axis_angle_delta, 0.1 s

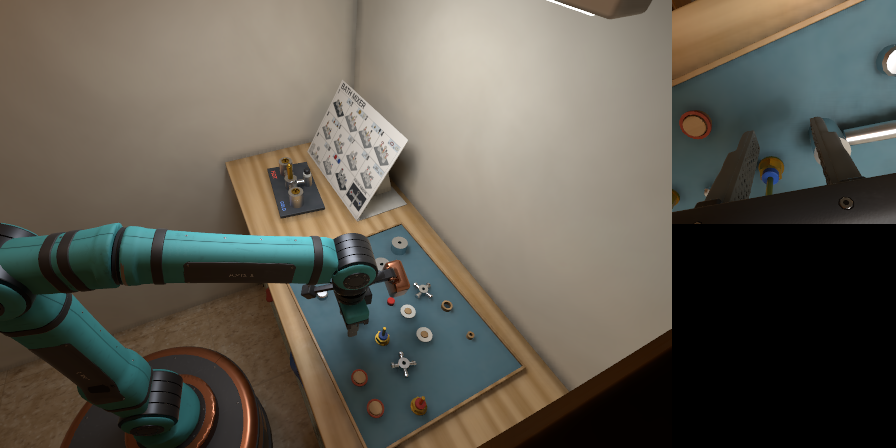R 505 -287 81, 0 0 -100, 43 90 1, 48. Camera 214 -563 825, 46 51 -73, 74 -67 0

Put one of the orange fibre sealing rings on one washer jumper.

position: -3.0 -5.4 -0.7; rotation: -0.82 0.57 0.07 0.5
